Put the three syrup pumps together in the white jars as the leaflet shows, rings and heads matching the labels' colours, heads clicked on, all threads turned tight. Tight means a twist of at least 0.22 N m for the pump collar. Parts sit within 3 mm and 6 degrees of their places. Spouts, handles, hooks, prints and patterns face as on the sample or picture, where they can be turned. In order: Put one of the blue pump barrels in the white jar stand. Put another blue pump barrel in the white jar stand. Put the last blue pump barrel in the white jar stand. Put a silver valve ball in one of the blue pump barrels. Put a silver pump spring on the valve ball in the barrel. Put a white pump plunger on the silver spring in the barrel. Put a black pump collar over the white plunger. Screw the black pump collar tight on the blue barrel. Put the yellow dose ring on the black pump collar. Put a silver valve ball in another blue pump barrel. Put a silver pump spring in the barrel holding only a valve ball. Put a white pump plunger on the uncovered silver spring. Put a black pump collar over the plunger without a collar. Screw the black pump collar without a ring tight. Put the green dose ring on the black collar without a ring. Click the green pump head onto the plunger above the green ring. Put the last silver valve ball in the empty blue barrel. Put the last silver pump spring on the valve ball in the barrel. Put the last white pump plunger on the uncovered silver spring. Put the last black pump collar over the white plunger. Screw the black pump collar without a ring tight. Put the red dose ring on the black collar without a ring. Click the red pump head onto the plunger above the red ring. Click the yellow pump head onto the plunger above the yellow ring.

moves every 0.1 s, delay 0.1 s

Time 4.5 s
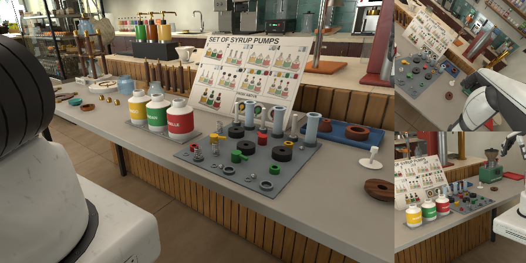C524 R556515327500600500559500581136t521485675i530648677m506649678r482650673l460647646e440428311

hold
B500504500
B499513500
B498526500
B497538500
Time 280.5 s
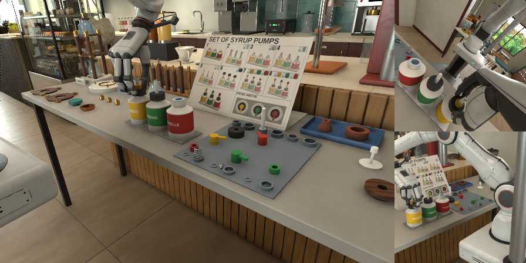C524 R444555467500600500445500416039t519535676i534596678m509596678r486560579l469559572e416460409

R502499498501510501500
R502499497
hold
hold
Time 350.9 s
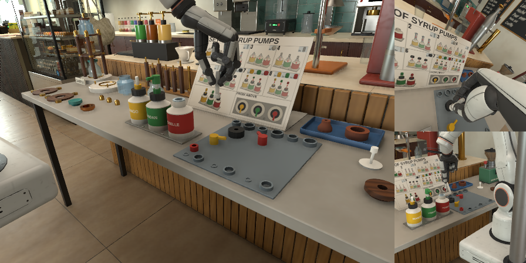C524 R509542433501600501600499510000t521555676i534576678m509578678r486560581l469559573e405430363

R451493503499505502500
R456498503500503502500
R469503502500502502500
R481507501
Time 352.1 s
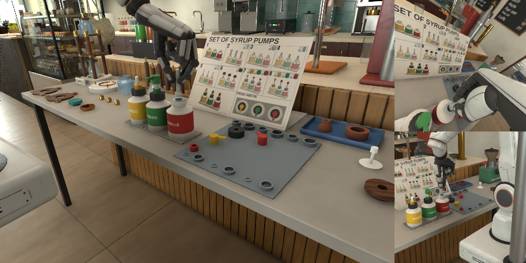C524 R481540434499600500600501499001t521555676i534576677m509578678r486560582l469558574e394427356

hold
R500499499
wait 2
R500500499500500499500
R499501499
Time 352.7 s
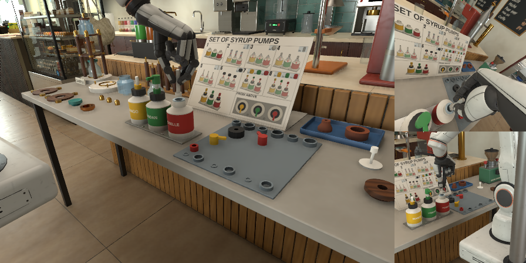C524 R481540434500600500600500499001t521555676i533576678m509578678r486560582l469558574e394427356

R498502500500500499500
R498502500501500498500
R499502499
R499502499500500498500
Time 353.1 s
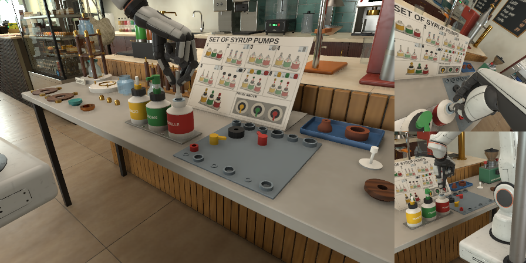C524 R481541434502600501600498499001t521555676i533576678m509578678r486560582l469558574e393427356

R499503499
R499504499
R500505499
R500505499
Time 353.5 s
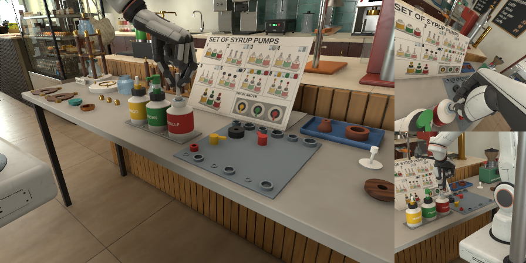C524 R480543434503600500600497499001t521555676i533576678m509578678r486560582l469558574e394427356

R500505499
R500505499
R500505499
R500505499
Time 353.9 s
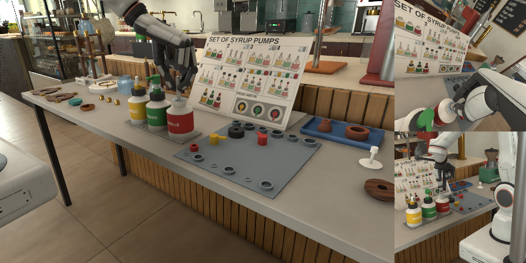C524 R481545434503600500600497499001t521555676i533576678m509578678r486560582l469558574e394428357

R499504499
R499504499
R500504500
R500505500
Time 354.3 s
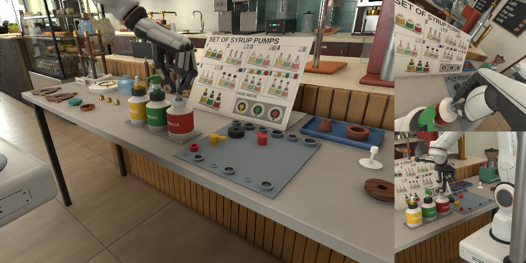C524 R480547434503600500600497499001t521555676i533576678m509578678r486560582l469558574e395428358

R500505500
R500504499
R500504499
R500504499
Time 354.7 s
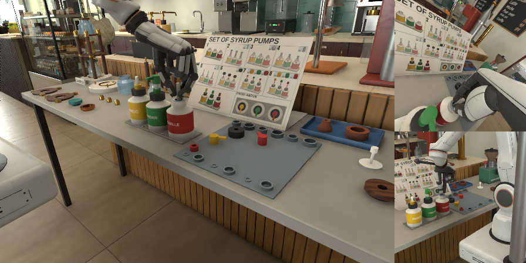C524 R481550434503600500600497499001t521555676i533576678m509578678r486560582l469558574e396428360

R500503499
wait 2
Rt500502499m500498499
Rt499500500i500501500m500499500
Rt500499500m500501500
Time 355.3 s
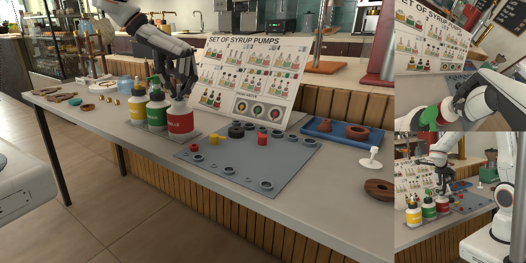C524 R481551434503600501600497499001t521554676i533576678m509578678r486560582l469558574e396428360

Rt500499500i500502500m500502500
Rt500498500i500503500m500503500
Rt500497500i500503500m500504500
Rt500494500i500508500m500507500r500499503l501498503
Rt500496500i500506500m500505500l501497504
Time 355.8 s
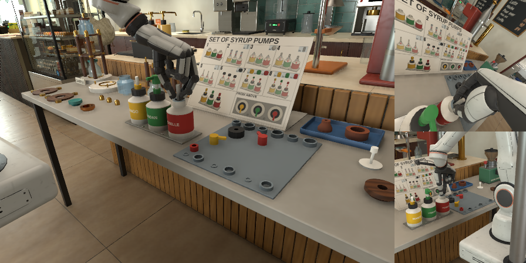C524 R481551434503600500600497499007t521552676i533580678m509581678r486560582l469558574e396428360

Rr500496505l501498507
Rt501499500r500497505
R500494500t501495500i500505500m500505500r500498504l500501504
R500485500t500489500i500511500m500511500r500500503l501500502
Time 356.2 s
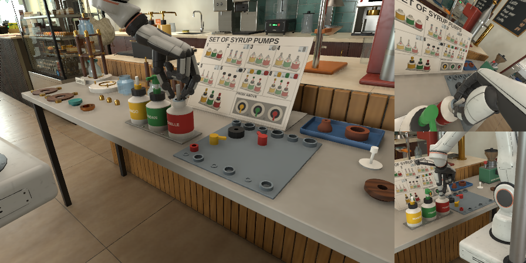C524 R481551434503600500600497499016t521548676i533586678m509586678r486556587l470555580e396428360

R500476500t500485500i500515500m500515500r500500503l501500502
R500470499t500485500i500515500m500515500r500501502
R504469498500498501500m500509500r500501502l500500501
R513473497500495501500t500495500
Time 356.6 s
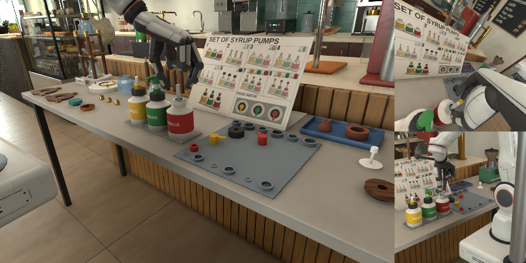C524 R481542434504600501600496499048t521532676i533601678m509602678r486556592l470555584e393427356

R522485495500488501500r500501502
R528497494500480500500
R529503493500476500500
R522505494501480500500
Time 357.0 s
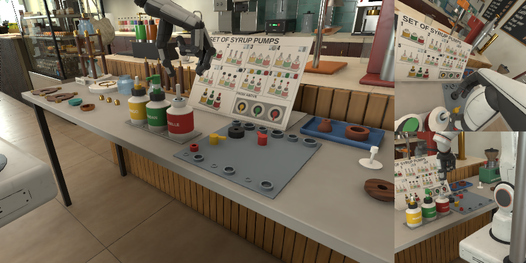C524 R489535433502600501598498517057t521527676i533606678m509605678r486557594l470555584e393427353

R515504496501484499500
R511504497501486499500
R511505497501486500500
R511506496500486500500
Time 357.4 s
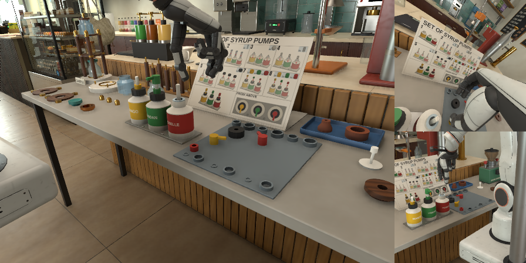C524 R497537432501600501590499543057t521527676i533606678m509605678r486557594l470555584e396427354

R510506496500487500500
R509505497501487500500
R508505498501487500500
R508505498500487500500
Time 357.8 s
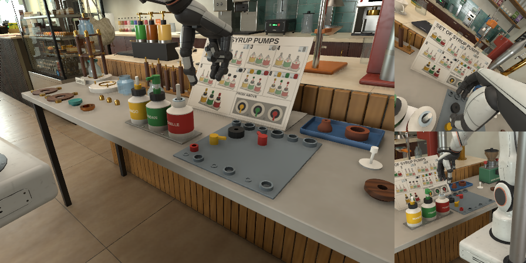C524 R501540431500600501581499559057t521527676i533606678m509605678r486557594l470555584e401428356

R509506497500485500500
R510507497500483500500
R510508497500482500500
R511509497501481500500
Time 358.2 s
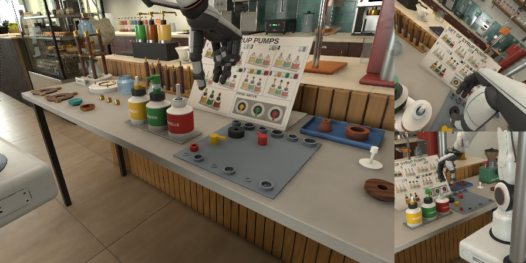C524 R506543430500600501563500577057t521527676i533606678m509605678r486557594l470555584e408430358

R513511497501477500500
R514513497500473500500
R515516496500470500500
R516519495500468500500
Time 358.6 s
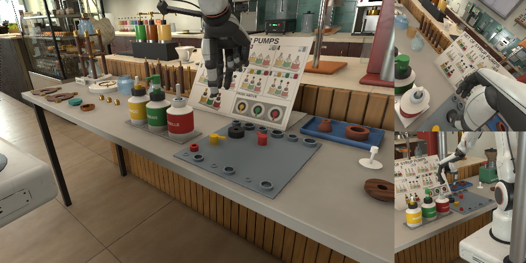C524 R511547430500600501533500594057t521527676i533606678m509605678r486557594l470555584e421435361

R517523495500468500500
R517527496499468501500
R516534496499470501500
R514539496500475500500
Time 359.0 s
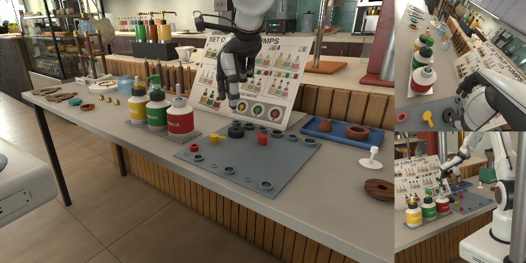C524 R519557429500600500484500599057t521527676i533606678m509605678r486557594l470555584e441449365

R509534497500485500500
R503524498500494500500
R500511499
hold
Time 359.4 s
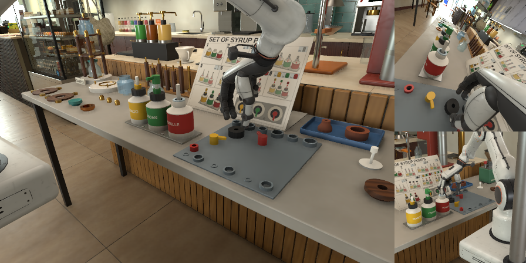C524 R523571428499600500460500592057t521527676i533606678m509605678r486557594l470555584e454463369

R499499500
hold
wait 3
R498498500
hold
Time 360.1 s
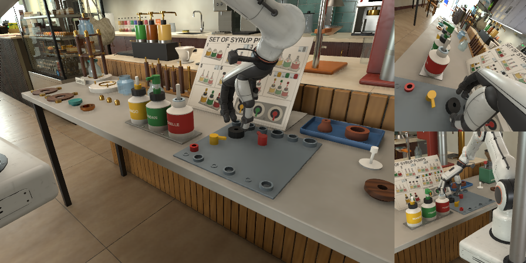C524 R523573428499600500460500592057t521527676i533606678m509605678r486557594l470555584e454463369

hold
hold
R499506500
R499513500
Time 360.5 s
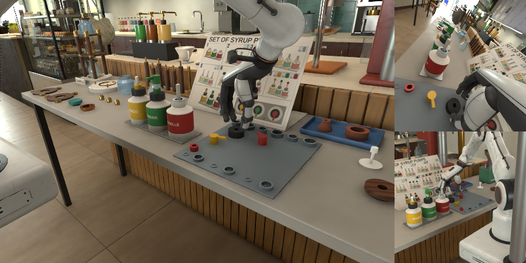C524 R523572428499600500460500592057t521527676i533606678m509605678r486557594l470555584e454463369

R499516500
R499513500500499499500
R499507500
hold
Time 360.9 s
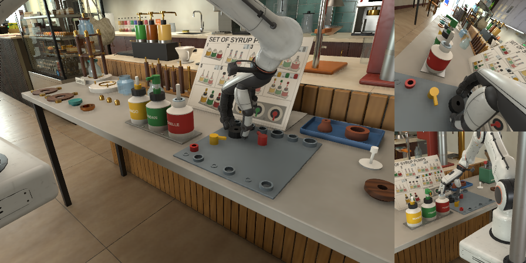C524 R523579428500600500459500591057t521527676i533606678m509605678r486557594l470555584e456465370

hold
Rt500503500i500498500m500497500
Rt500505500i500496500m500495500
Rt500505500i500496500m500495500
Rt500504500i500496500m500495500
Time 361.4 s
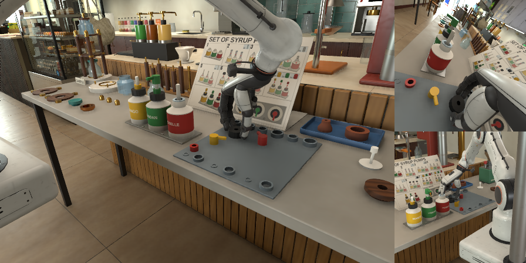C524 R523579428500600500459500591052t521530676i533604678m509603678r486557594l470555584e456465370

Rt500503500i500496500m500495500
Rt500503500i500496500m500495500
Rt500499500i500496500m500499500
Ri500496500m500501500
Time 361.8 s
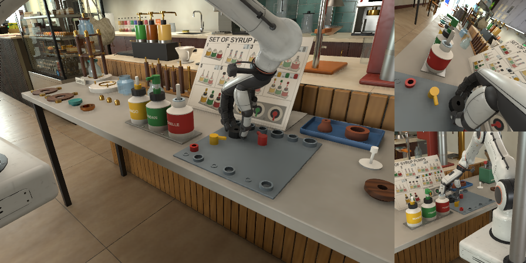C524 R523579428500600500459500591043t521533677i533598678m509597678r486557594l470555584e456465370

Rt500503499i500499500m500498499
Rt501510498i500498499m500495498r499500497l500501498
Rt501516497i499496499m500492498r500500496l501501496
Rt501516497i499494499r500500496
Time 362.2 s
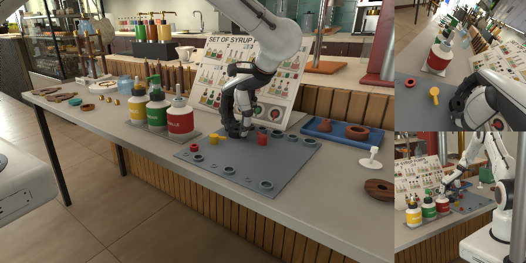C524 R523579428500600500459500591041t522534676i534597678m509596678r486557592l470556583e456465370

R499498500r500500496l501501496
R498490499t501514497i499493498m500492497r500500496l501501497
R497479500r500500496l501501497
R492465501500497500500r500501496l500501497
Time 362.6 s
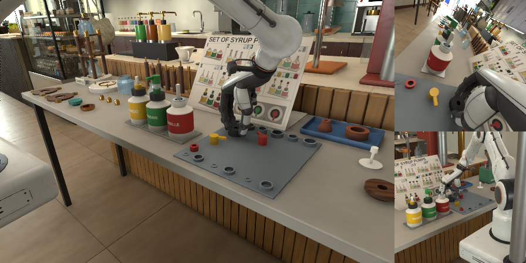C524 R523577428500600500459500591040t522535676i533597678m509596678r486557587l470557578e455465369

R486456503500492501500
R480453504500488501500r499501496l500501497
R475455504499484501500
R472458504499482501500t500514497r500501497l500501497
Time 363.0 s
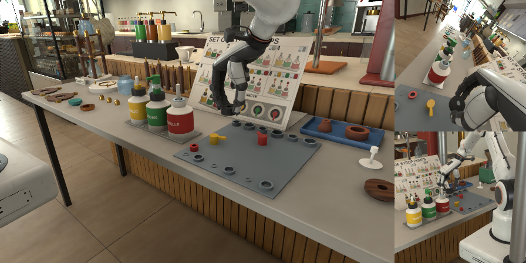C524 R518561429500600500450500587040t522535676i533597678m509596678r486558583l470558575e449457369

R471463506499482501500
R469467506499483501500r500502498
R466468506499483501500
R461469507499483502500
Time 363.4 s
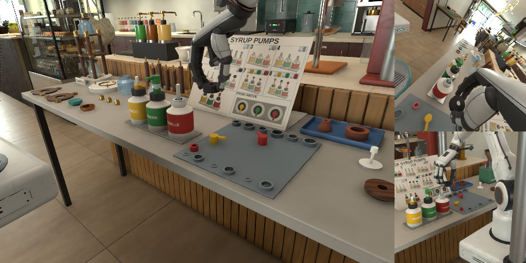C524 R504543431501600500427501568040t522535676i533597678m509596678r486559580l469559572e442450370

R457473508499484502500r499502499
R458483507499489501500
R464494506500494502500
R477506504500497502500
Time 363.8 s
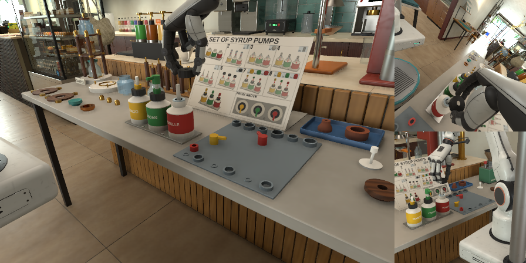C524 R486534433502600500415502553040t522535676i533597677m509596678r486561579l469559572e431443371

R488512502
R496509500
R498503499
hold
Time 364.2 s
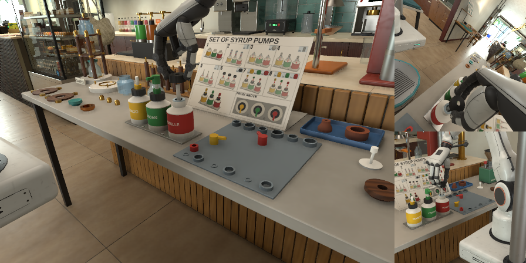C524 R482537434500600499414500551040t522535676i533597677m509596678r485561579l469559572e428441371

hold
R499500499
R498502500
R498504500
R498505500
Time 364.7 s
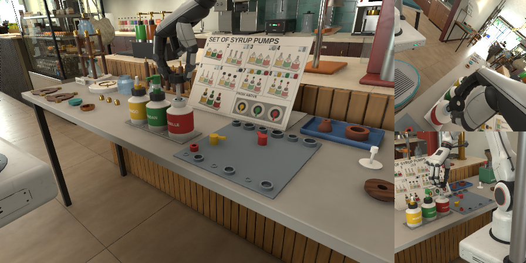C524 R481538434500600500414500551040t522535676i533597677m509596678r485561579l469559572e429442371

R499505499
R499504499
R499504499
R499505499
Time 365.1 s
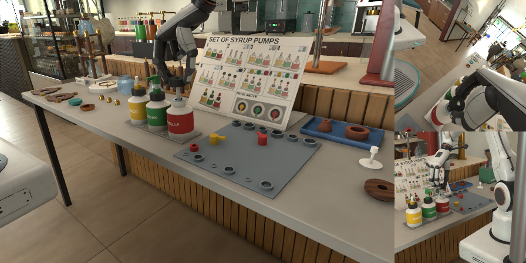C524 R481540434500600500414500551040t522535676i533597677m509596678r485561579l469559572e429442372

R499505499
R499504500
R499504500
R499504499
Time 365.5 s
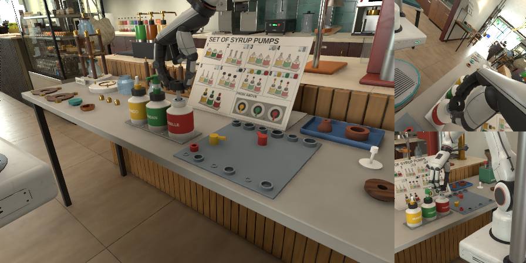C524 R481543435500600500414500551040t522535676i533597677m509596678r485561579l469559572e430442372

R500504499
R500504499
R500505499
R499505499
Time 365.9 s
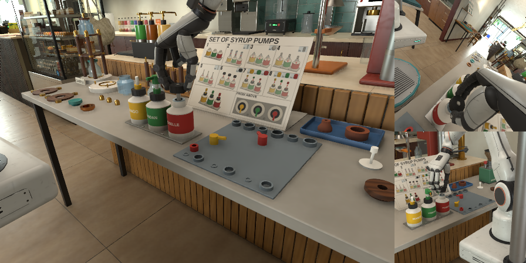C524 R481545435500600500414500551040t522535676i533597677m509596678r485561579l469559572e430443372

R499504499
R499504499
R499505499
R499505499
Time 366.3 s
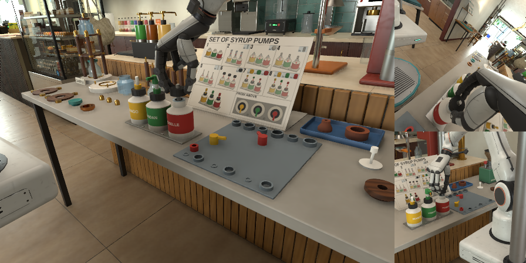C524 R481547434500600500414500551040t522535676i533597677m509596678r485561579l469559572e431443373

R499504499
R499504499
R500504500
R500504500
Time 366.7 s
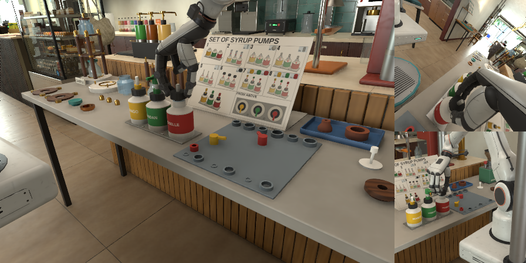C524 R481550434500600500414500551040t522535676i533597677m509596678r485561579l469559572e432444373

R499504499
R499505499
R500503499
hold
